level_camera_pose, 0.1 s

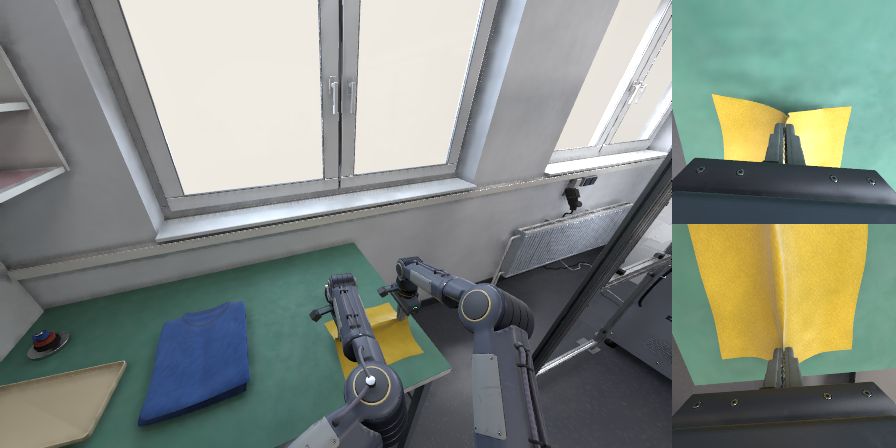R 231 710 580, 0 100 0, -34 0 94, 2. L 18 710 503, 0 100 0, -34 0 94, 2. Base. Camera 770, 0 49 87, 100 0 0
R558678395500600500466500594002 L504677376500600500466500594002 B500500500

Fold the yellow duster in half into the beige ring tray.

R558665395500600500466500594003 L504664376500600500466500594003
